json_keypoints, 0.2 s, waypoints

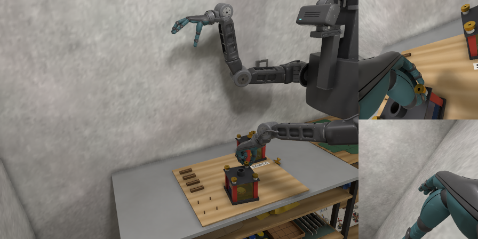R 666 -286 709, 59 -5 -80, 80 -7 59, 96, tips 15 -12 123, 21 106 124, 4 106 125, -13 107 122. L 514 -3 147, 0 1 -100, -53 85 0, 17, tips 15 -31 124, 24 -63 125, 6 -64 125, -10 -42 56. Base. Camera 1069 879 830, -25 -88 -39, -94 31 -10
{"right": {"points": [595.2, -279.4, 805.8, 619.6, -282.2, 674.8, 712.6, -289.8, 743.6], "thumb": [14.9, -12.0, 123.1], "index": [21.1, 105.7, 124.2], "middle": [3.9, 106.3, 125.3], "ring": [-12.5, 106.7, 121.6]}, "left": {"points": [513.0, -3.8, 266.5, 503.7, 12.6, 146.6, 523.4, -18.9, 146.5], "thumb": [15.3, -30.9, 123.6], "index": [23.8, -62.6, 124.9], "middle": [6.5, -63.5, 124.6], "ring": [-10.0, -42.3, 56.1]}, "base": [0.0, 0.0, 0.000]}

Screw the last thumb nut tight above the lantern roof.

{"right": {"points": [595.2, -279.5, 805.7, 619.5, -282.3, 674.7, 712.6, -289.9, 743.6]}, "left": {"points": [514.5, -3.5, 266.4, 512.4, 7.7, 146.5, 518.6, -13.7, 146.4], "thumb": [15.4, -45.0, 119.2], "index": [22.5, -56.2, 122.9], "middle": [6.3, -56.6, 121.8], "ring": [-9.9, -42.8, 55.8]}, "base": [0.1, 0.0, 0.000]}
